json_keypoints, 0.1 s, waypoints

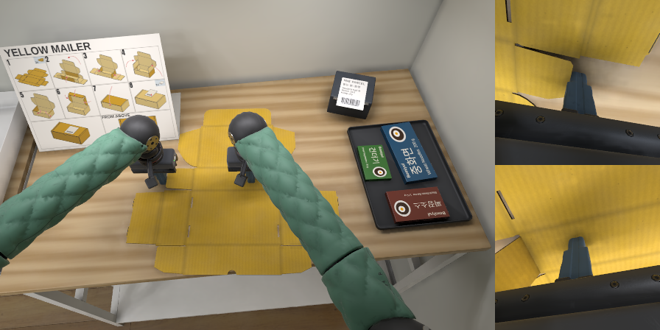R 755 -422 15, 0 0 -100, 23 97 0, 0. L 812 -184 12, 0 0 -100, 23 97 0, 0. Base. Camera 297 -343 832, 52 -8 -85, -22 -97 -4
{"right": {"points": [755.2, -421.8, 134.9, 752.8, -431.4, 14.9, 757.3, -411.9, 14.9]}, "left": {"points": [811.7, -183.7, 132.0, 814.0, -174.1, 12.0, 809.4, -193.6, 12.0]}, "base": [0.0, 0.0, 0.000]}

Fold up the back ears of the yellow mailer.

{"right": {"points": [754.2, -422.4, 131.4, 752.4, -431.7, 11.3, 757.0, -412.3, 11.4]}, "left": {"points": [810.5, -192.6, 130.3, 812.3, -183.2, 10.3, 807.4, -203.1, 10.4]}, "base": [-0.1, 0.4, -0.001]}
